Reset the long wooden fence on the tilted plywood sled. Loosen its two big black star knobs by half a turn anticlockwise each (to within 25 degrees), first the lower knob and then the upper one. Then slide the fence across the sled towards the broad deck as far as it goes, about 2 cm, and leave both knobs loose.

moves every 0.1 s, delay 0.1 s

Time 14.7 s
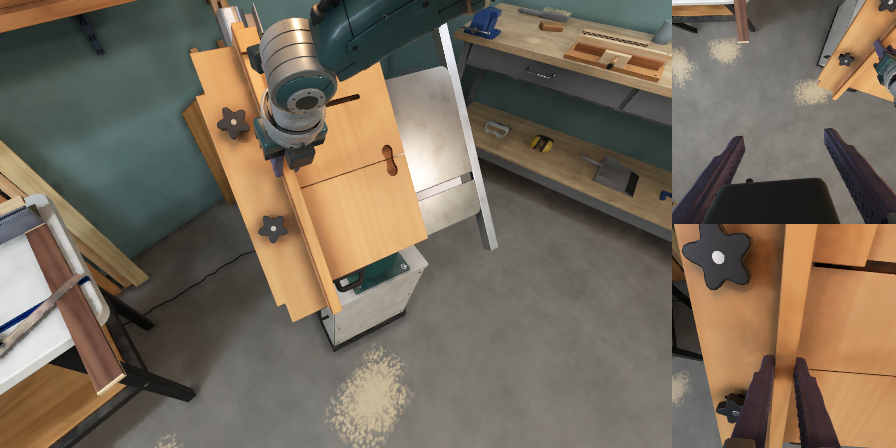C553 R479586341479587544590500543018e537502304 L453504272500600500566500575080e439465222

R502501502
R506501503
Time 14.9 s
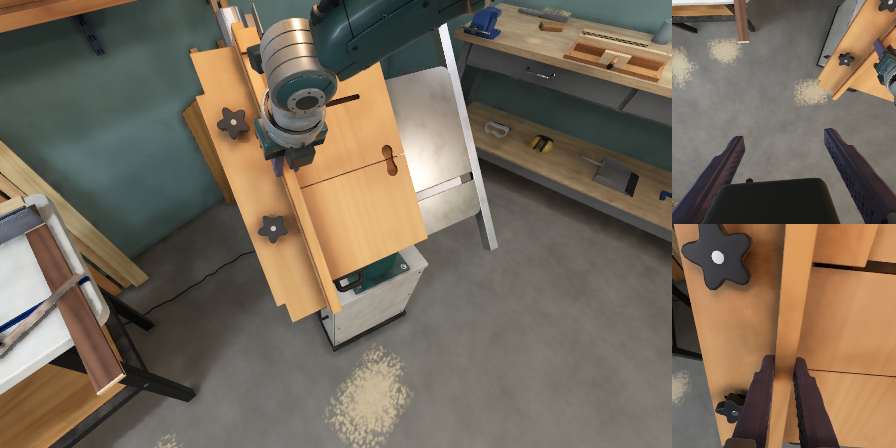C553 R479586341479587544590500543018e537502304 L453504272500600500566500575080e439465222

R509501504
R511501505
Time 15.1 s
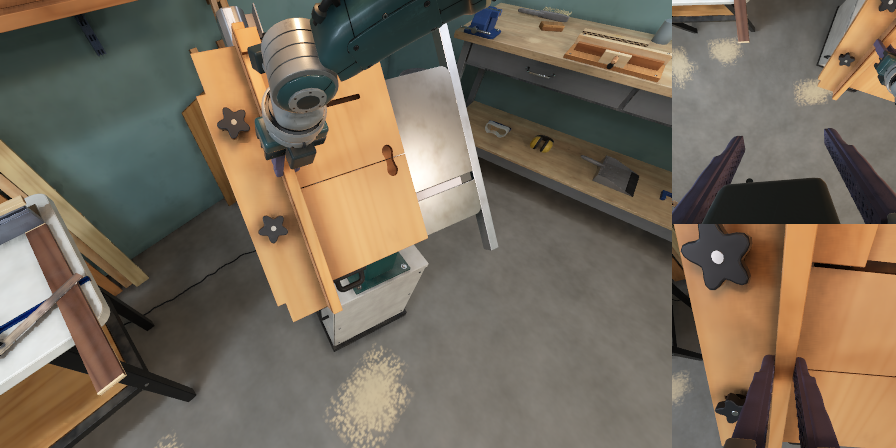C553 R479586341478587544590500544018e537502304 L453504272500600500566500575080e439465222

R511501505
R510501505
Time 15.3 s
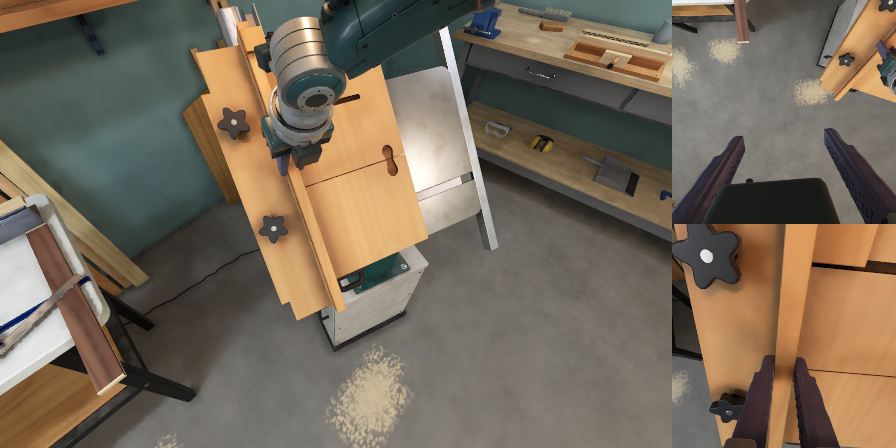C553 R482586342478587544590500544018e539502305 L453504272500600500566500575080e439465222

R508501504
R506501503
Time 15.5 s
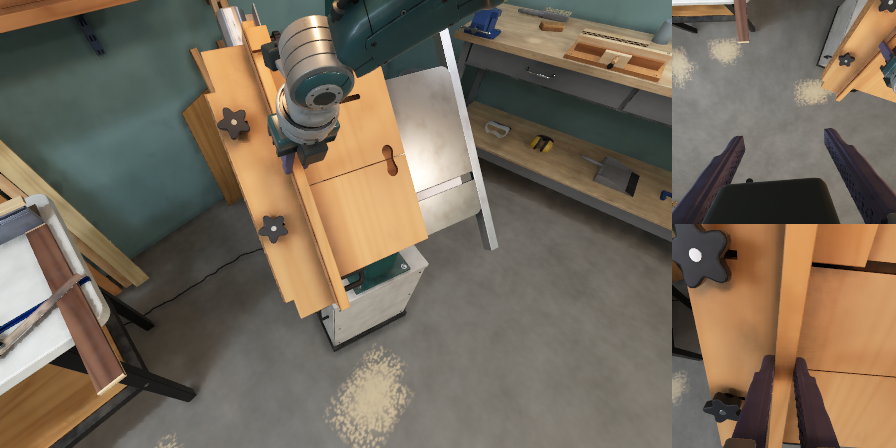C553 R483586343478587544590500544018e541501305 L453504272500600500566500575080e439465222

hold
hold
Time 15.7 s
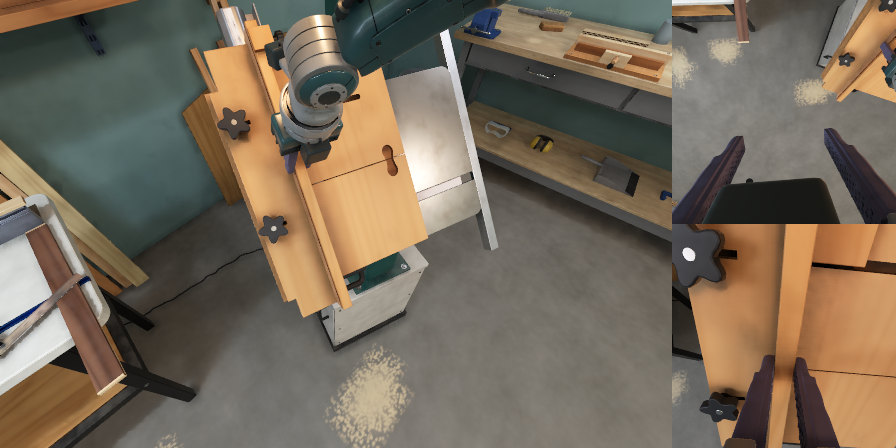C553 R483586343478587544590500544018e541501305 L453504272500600500566500575080e439465222

R504501502501500500515
R504501502501500500514
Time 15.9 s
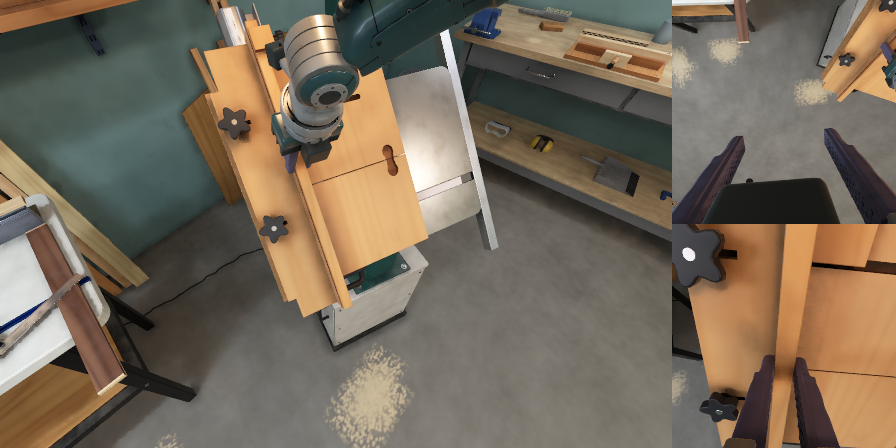C553 R484586343478587545590500544018e541501305 L453504272500600500566500575080e439465222

hold
hold
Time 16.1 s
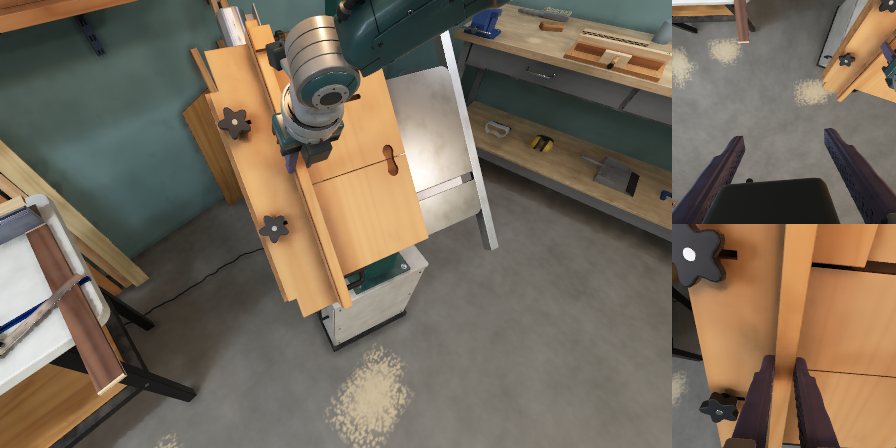C553 R484586343478587545590500543021e541501305 L453504272500600500566500575080e439465222

hold
hold
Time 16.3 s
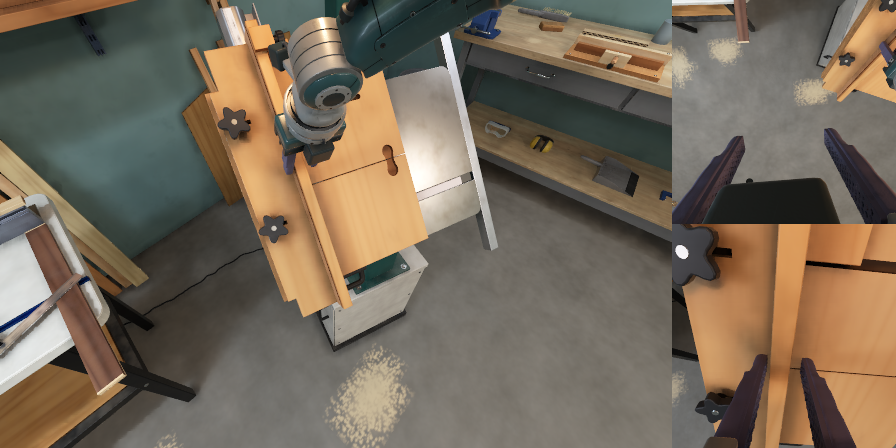C553 R485586343479587545590500543032e541501305 L453504272500600500566500575080e439465222

R500498498500500500518
R502491491
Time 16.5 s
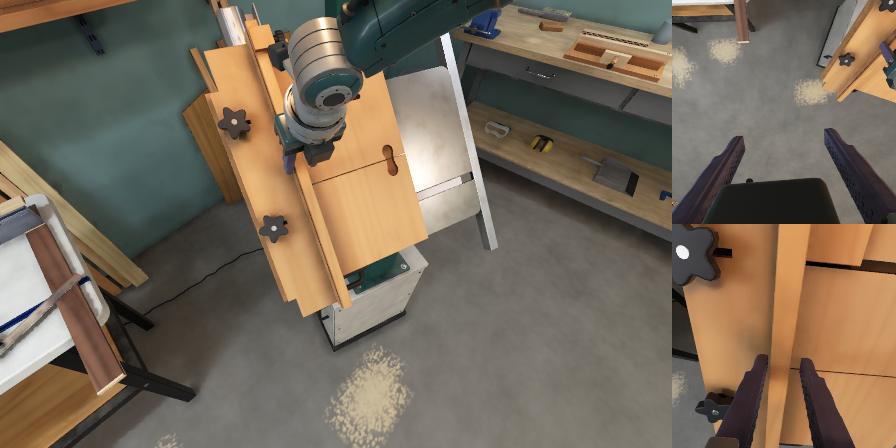C553 R485586343478587545590500544032e541501305 L453504272500600500566500575080e439465222

R504482483
R508474476
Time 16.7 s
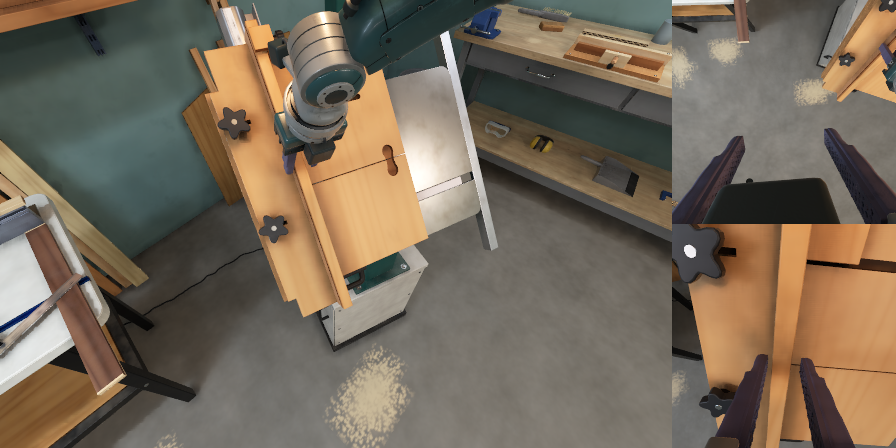C553 R485582340479587545590500543035e544500307 L453504272500600500566500575080e439465222

R512469472
R513471474
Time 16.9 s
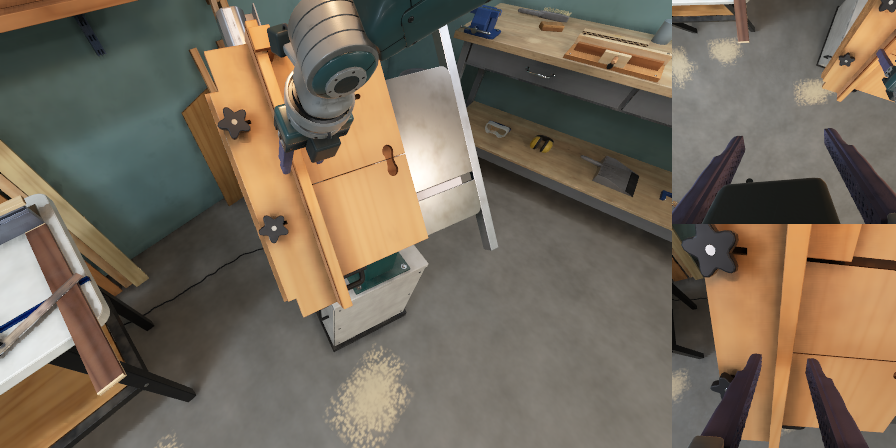C553 R487578336478587545590500544049e547499307 L453504272500600500566500575080e439465222

R510476479
R506487488
